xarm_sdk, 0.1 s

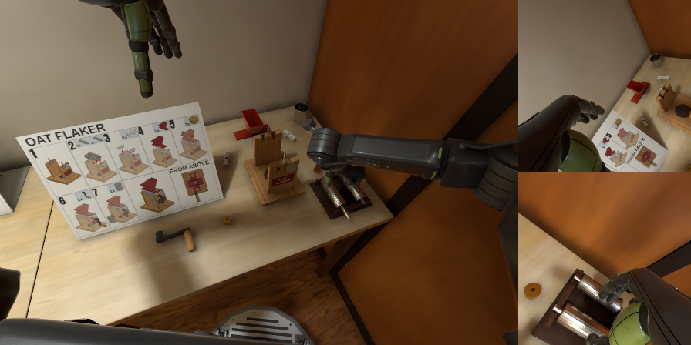R 508 -193 885, 1 0 -100, 41 -91 1, 50, tips 15 14 124, 24 79 125, 6 80 125, -10 40 66, -22 39 60. L 425 185 1250, 0 0 -100, -100 0 0, 96, tips 15 12 123, 21 -106 124, 4 -106 125, -13 -107 122, -28 -104 102. Base. Head 5 52. Camera 99 7 1424, 61 5 -79, 9 -100 0
right.set_servo_cartesian([508.4, -193.4, 885.3, 179.6, -0.2, 24.4])
right.set_gripper_position(442)
right.move_thumb(15.0, 14.5, 124.4)
right.move_index(23.7, 79.2, 125.4)
right.move_middle(6.4, 79.5, 125.2)
right.move_ring(-10.0, 39.9, 66.4)
right.move_little(-21.6, 39.0, 60.1)
left.set_servo_cartesian([425.3, 185.5, 1250.5, 179.8, -0.1, -90.1])
left.set_gripper_position(850)
left.move_thumb(15.0, 12.0, 123.1)
left.move_index(21.1, -105.6, 124.2)
left.move_middle(4.0, -106.2, 125.3)
left.move_ring(-12.6, -106.9, 121.5)
left.move_little(-28.2, -104.4, 102.2)
base.move(0.0, 0.0, 0.0)
head.move(4.9, 51.8)

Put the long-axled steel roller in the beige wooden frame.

right.set_servo_cartesian([506.2, -191.1, 877.3, 180.1, -0.3, 24.4])
right.move_thumb(15.1, 14.2, 124.4)
right.move_index(23.8, 79.3, 125.4)
right.move_middle(6.3, 79.2, 124.4)
right.move_ring(-10.1, 39.9, 66.5)
right.move_little(-21.3, 39.1, 60.4)
left.set_servo_cartesian([425.1, 185.5, 1250.6, 179.9, -0.1, -90.1])
